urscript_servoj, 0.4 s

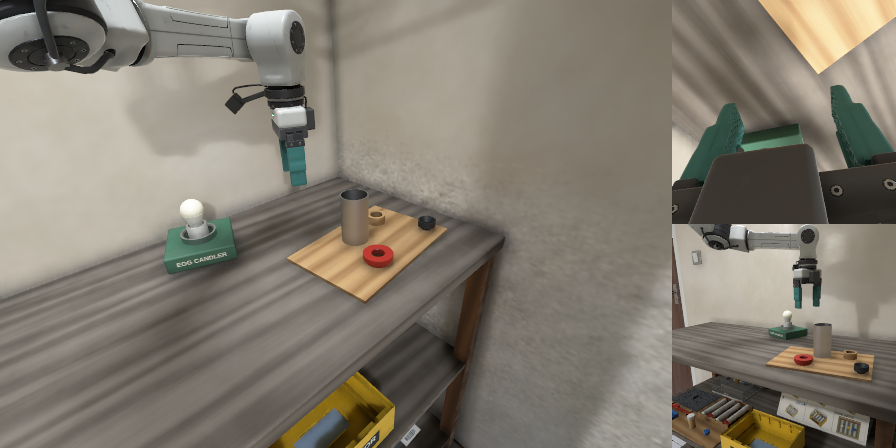R joints 13 66 90 80 -66 -86 49, 599 -438 989, 1 0 -100, -60 80 0, 76. Torso joints 601. Base. Camera 313 96 1202, 31 -82 -49, -94 -33 -5
servoj([0.2292, 1.1474, 1.5645, 1.3993, -1.1463, -1.5063, 0.8508])
rq_move(48)
set_torso([0.601])
set_base([0.000, 0.000, 0.0000])

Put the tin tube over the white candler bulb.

servoj([0.3906, 1.1082, 1.5650, 1.4138, -1.1101, -1.5060, 0.6745])
set_base([0.000, 0.000, -0.0001])
